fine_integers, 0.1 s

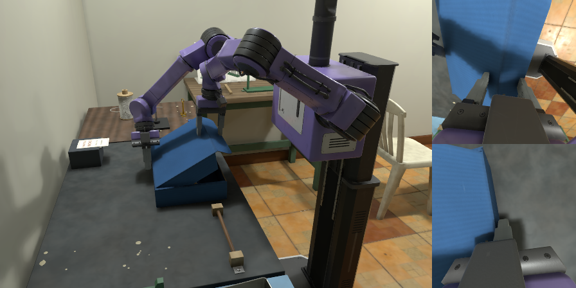R 589 -110 56, 0 50 -87, 100 1 0, 0. L 369 -115 168, 6 0 -100, -100 -1 -6, 64. Base. Camera 560 968 626, -18 -89 -42, -98 19 0
58873,-10982,5635,-19207,-19313,-5140,0,36925,-11488,16838,-22011,21754,-658,6418,0,0,0

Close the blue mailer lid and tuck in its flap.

58886,-11011,5621,-19204,-19310,-5136,0,38242,-11526,14746,-21718,21461,-1289,6405,-1,-1,-1
